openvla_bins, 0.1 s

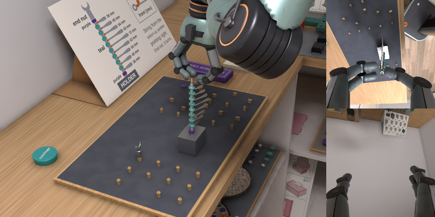R 871 -701 848, 14 -15 98, -99 -9 13, 126, tips 0 -75 146, 12 74 147, -12 74 147. L 67 -62 1112, -9 88 47, 74 37 -55, 12, tips 0 15 130, 12 -14 131, -12 -14 130. Base. Camera 1537, -5 -85 -53

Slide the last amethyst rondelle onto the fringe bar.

128 128 128 128 128 128 255 128 128 128 128 128 128 128 128 128 128 122 127 131 128 124 36 128 128 128 128 128 128 128 128 128 128 128 128
